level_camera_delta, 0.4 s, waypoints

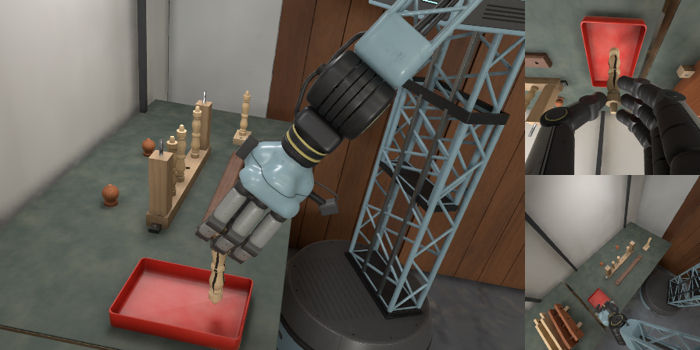R -8 381 493, -49 87 7, -15 0 -99, 20, tips 0 -21 176, 30 16 178, 0 22 179, -30 18 178. Camera 571, 6 49 87, 99 -13 0

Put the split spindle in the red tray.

R465533511497501484485t500502499i500500500m500496499r500501500
